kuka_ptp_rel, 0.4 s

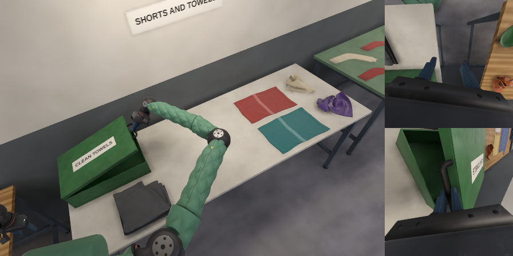R joints 95 57 -93 86 -47 70 -158, 863 -314 277, 0 70 -71, 0 71 70, 12. L joints 114 74 -102 137 -79 92 -133, 514 330 281, 0 0 -100, 26 96 0, 58. Torso joints 671. Base. Camera -198 -326 1317, 63 -22 -75, -45 -89 -11

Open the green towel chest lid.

R: PTP_REL {A1 4.04, A2 -1.75, A3 0.92, A4 -0.02, A5 0.53, A6 2.36, A7 4.58}
R: GRIP(8.9)
